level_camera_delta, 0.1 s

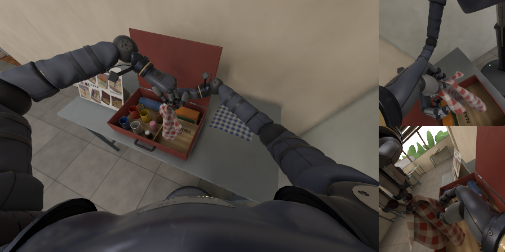R -83 451 385, -61 38 -69, -75 0 66, 16, tips 15 32 124, 23 63 125, 6 62 125, -10 40 64, -22 40 58. L -76 379 338, 16 98 -7, -91 18 39, 0, tips 15 -40 125, 24 -53 126, 4 -49 126, -10 -43 56, -22 -42 51. Base. Head -3 58. Camera 727, 0 85 53, 100 0 0

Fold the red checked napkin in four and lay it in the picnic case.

R500500500500500500499t500500500i500499499m500500500r500500499l501499501 L500500500t503473489i497512495m501512493r500500500l500500500 E500499
